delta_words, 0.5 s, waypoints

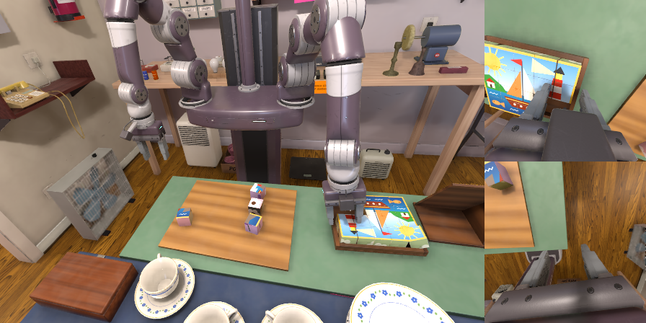R -340 456 691, 0 100 0, -99 0 10, 60. L 231 542 443, 17 99 -2, -98 17 14, 60. Base. Camera 1357, -5 59 80, 100 9 0

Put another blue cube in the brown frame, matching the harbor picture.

R right 0 L left 11 up 30 away 7 tipaway 1 cw 6 tipleft 2 B500500500
